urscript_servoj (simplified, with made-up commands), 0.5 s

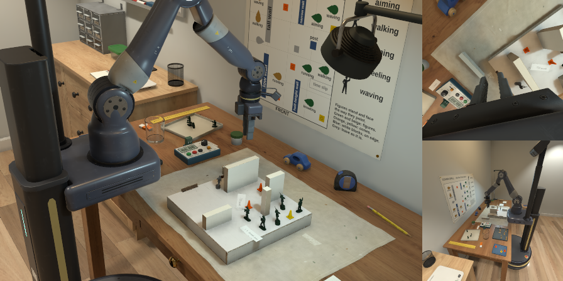R joints 14 41 92 -1 46 8, 487 -108 187, -1 -1 -100, -36 -93 1, 24. Torso joints 566. Base. Camera -451 -1126 861, 54 71 -45, 80 -60 2
servoj([0.2431, 0.7199, 1.6126, -0.0140, 0.8113, 0.1402])
rq_move(199)
set_torso([0.566])
set_base([0.000, 0.000, 0.0000])

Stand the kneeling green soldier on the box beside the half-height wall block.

servoj([-0.0808, 0.7605, 1.5336, -0.0138, 0.8502, -0.2493])
rq_move(194)
set_base([0.000, 0.000, 0.0001])
